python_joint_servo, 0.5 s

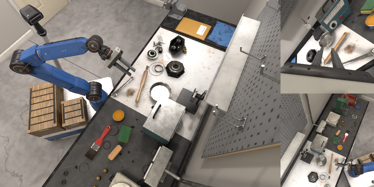R joints 9 -36 120 -33 51 -81, 615 -240 163, 63 -52 -58, -72 -9 -69, 32. Camera 556 -807 1025, 8 42 -90, 97 -25 -3
arm.servo_j([0.154, -0.637, 2.101, -0.568, 0.886, -1.412])
arm.gripper.move(0.032)

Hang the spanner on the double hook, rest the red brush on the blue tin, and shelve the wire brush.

arm.servo_j([0.521, -0.702, 2.238, -0.019, 0.625, -1.639])
